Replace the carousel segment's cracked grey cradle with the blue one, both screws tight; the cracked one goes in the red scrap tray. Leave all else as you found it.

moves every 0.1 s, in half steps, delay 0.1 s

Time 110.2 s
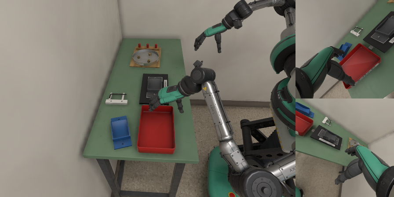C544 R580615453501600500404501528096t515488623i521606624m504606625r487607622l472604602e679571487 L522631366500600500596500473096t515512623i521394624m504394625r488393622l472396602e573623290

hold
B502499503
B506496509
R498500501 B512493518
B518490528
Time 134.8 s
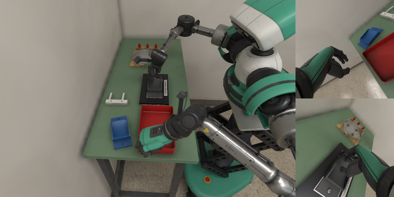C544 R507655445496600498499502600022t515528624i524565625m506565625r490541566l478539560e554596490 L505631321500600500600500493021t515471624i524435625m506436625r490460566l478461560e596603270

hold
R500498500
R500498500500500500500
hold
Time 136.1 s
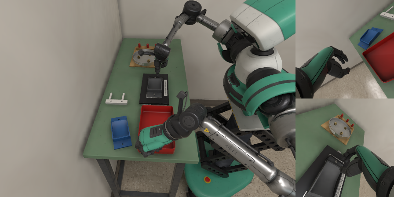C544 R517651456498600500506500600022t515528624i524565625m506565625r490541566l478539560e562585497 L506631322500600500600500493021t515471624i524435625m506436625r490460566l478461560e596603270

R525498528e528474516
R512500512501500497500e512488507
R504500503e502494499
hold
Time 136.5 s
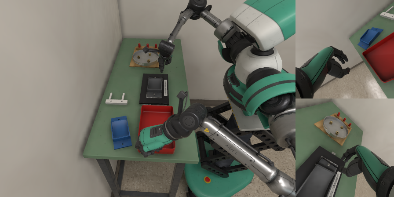C544 R523651462500600500506500600022t515528624i524565625m506565625r490541566l478539560e568579502 L506631322500600500600500493021t515471624i524435625m506436625r490460566l478461560e596603270

hold
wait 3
Rt500499501i500502501m500499500
Rt500491502i499512502m500492494
Rt500477502i496526502m499480476
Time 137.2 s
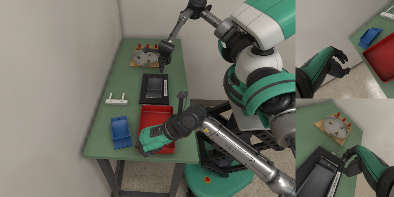C544 R522651462500600500507500600022t515528624i524565626m506565625r490541566l478539560e568579502 L506631322500600500600500493021t515471624i524435625m506436625r490460566l478461560e596603270

Rt501469500i493534499m500479459
Rt501470498i494528497m500487461
Rt501479497i495516496m501499475
Rt500489497m501501488
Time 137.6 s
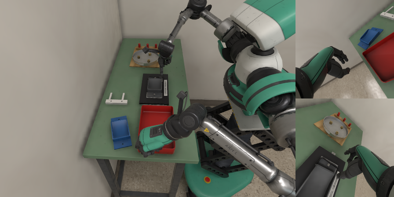C544 R522651462500600500506500600057t515499626i518599626m505542587r490541566l478539560e568579501 L506631322500600500600500493021t515471624i524435625m506436625r490460566l478461560e596603270

hold
hold
R485508501500504500500t499506501i499495501m500500499
R467518500500508500500t500512502i500489502
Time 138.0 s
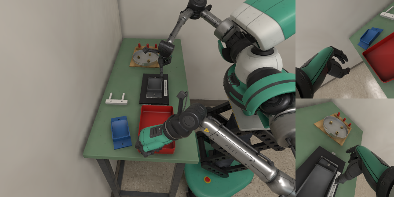C544 R522651462500600500506500600071t515488623i516605624m506543575r490541566l478539560e568579501 L506631322500600500600500493021t515471624i524435625m506436625r490460566l478461560e596603270

R452528501500512500500t500515501i500489501
R445532500500514500500t500514495i500488496
R460530500t500511491i500489491
R482522500498504501500t501512483i500488484
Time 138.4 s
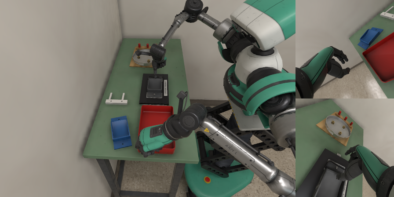C544 R513657462501600500515500599049t515504624i515592625m506544575r490541566l478539560e562582496 L506631322500600500600500493021t515471624i524435625m506436625r490460566l478461560e596603270

R496512502i501489486
Rt501511491i501490491
Rt500511496i501489497
Rt501511499i501490500
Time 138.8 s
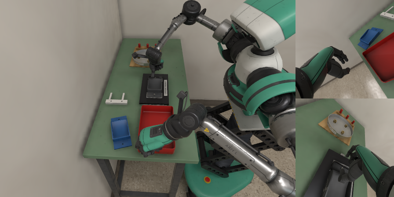C544 R511660462500600500516500599029t516516608i516577608m506544575r490541566l478539560e560584495 L506631322500600500600500493021t515471624i524435625m506436625r490460566l478461560e596603270

Rt501509499i502488500
Rt501506500i501495500
Ri501495500
Rt500504500
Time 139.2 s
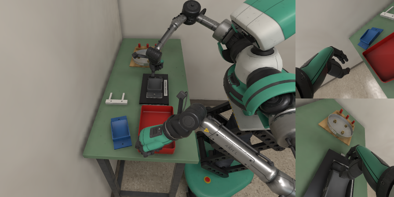C544 R511660462500600500516500599011t517528606i518564608m506544575r490541566l478539560e561584495 L506631322500600500600500493021t515471624i524435625m506436625r490460566l478461560e596603270

Rt499497499i500495498m500500499l501500499
Rt500497500i500499500l501500500
Rt500502500
Rt501506498i501495498m500500499r500500499l500500499
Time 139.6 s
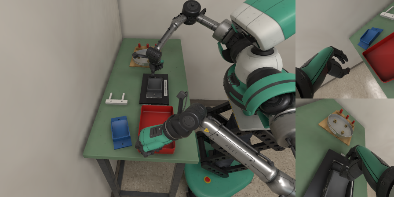C544 R511660462500600500516500599009t517528606i518561607m506544574r490541565l479539559e561584495 L506631322500600500600500493021t515471624i524435625m506436625r490460566l478461560e596603270

Rt500502500i499500500m500500501r500500501l500500501
Rt500501500i500501500m500500501l500500501
Rl500500501
hold
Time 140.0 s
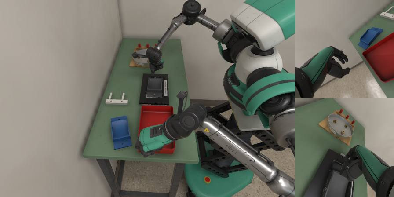C544 R511660462500600500516500599005t518532606i518560607m506543574r490541566l479539560e561584495 L506631322500600500600500493021t515471624i524435625m506436625r490460566l478461560e596603270

hold
R497490499500490500500
R495482498500476500500
R492484497501454502500e517482512
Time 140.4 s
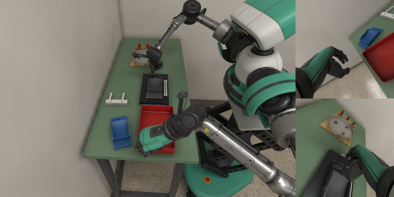C544 R510659462500600499511500599005t517532606i518562608m506544574r490541566l479539560e561584496 L506631322500600500600500493021t515471624i524435625m506436625r490460566l478461560e596603270

R491490495501436502500e526480521
R489494496501426502500
R488498497501422502500
R487500495501422502500
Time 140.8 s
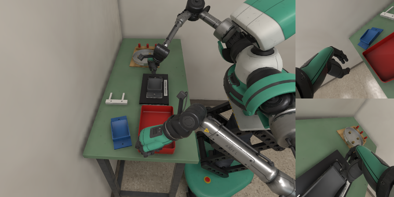C544 R508657461500600500464500593005t517532606i518562608m506544574r490541566l479539560e566581500 L506631322500600500600500493021t515471624i524435625m506436625r490460566l478461560e596603270

R487500495500422500500
R487500495500422500500e549528552
R487500495499422503500e552528548
R488502497499424503500e551526542
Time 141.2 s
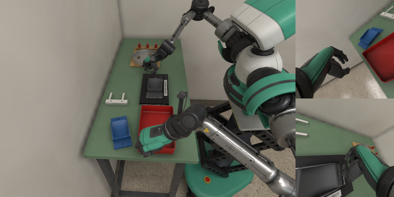C544 R505657460501600500418501557005t517532606i518562608m506544574r490541566l479539560e575584509 L506631322500600500600500493021t515471624i524435625m506436625r490460566l478461560e596603270

R488504497499430503500e544538536
R493512499499452503500e530536525
R496516500498478501500e512522512
R497512499500492500500
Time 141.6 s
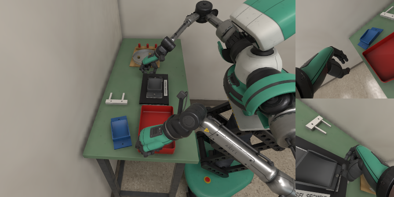C544 R503659459500600500402500518005t517532606i518562608m506544574r490541566l479539560e584590517 L506631322500600500600500493021t515471624i524435625m506436625r490460566l478461560e596603270

R500506500500498500500
hold
hold
hold
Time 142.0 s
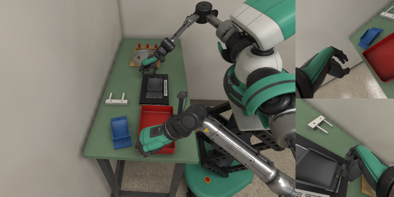C544 R503660459500600500401500516005t517532606i518562608m506544574r490541566l479539560e584592517 L506631322500600500600500493021t515471624i524435625m506436625r490460566l478461560e596603270

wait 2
R502516499
R504530498
R502524499
hold
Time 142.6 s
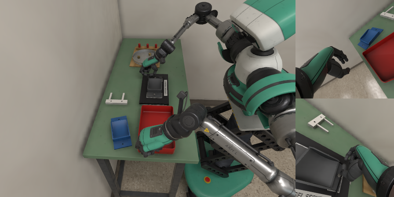C544 R503664459500600500401500516005t517532606i518562608m506544574r490541566l479539560e583593517 L506631322500600500600500493021t515471624i524435625m506436625r490460566l478461560e596603270

hold
hold
hold
R501506502
R500514500
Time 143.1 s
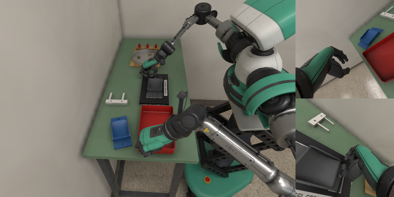C544 R503665459500600500401500516005t517532606i518562608m506544574r490541566l479539560e583593517 L506631322500600500600500493021t515471624i524435625m506436625r490460566l478461560e596603270

R500512500
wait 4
R500498500
hold
hold
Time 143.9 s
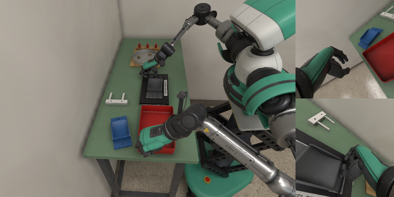C544 R503667459500600500401500516005t517532606i518562608m506544574r490541566l479539560e583594517 L506631322500600500600500493021t515471624i524435625m506436625r490460566l478461560e596603270

hold
R501506502
R501512502
R500510500
hold
